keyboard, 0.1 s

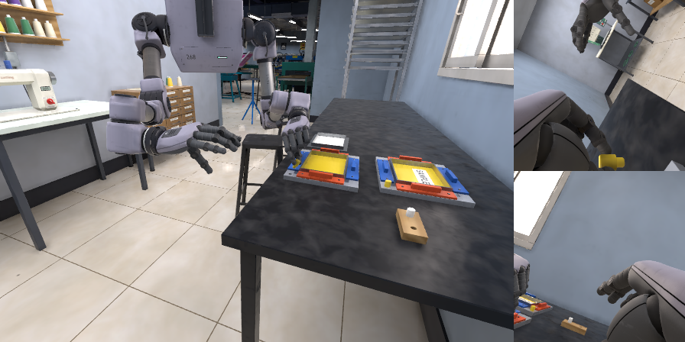R -82 201 545, 78 62 8, 62 -74 -28, 96, tips 15 -12 123, 26 105 124, 5 106 125, -16 106 122, -40 102 103. L 121 256 669, 21 85 -49, 47 35 81, 4, tips 15 -32 124, 21 -58 125, 5 -44 65, -12 -41 59, -27 -39 53. Base. Camera 1132, 1 40 92, 100 -2 0

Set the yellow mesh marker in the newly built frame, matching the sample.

L> a2 w5 k2 e2 l3 x4
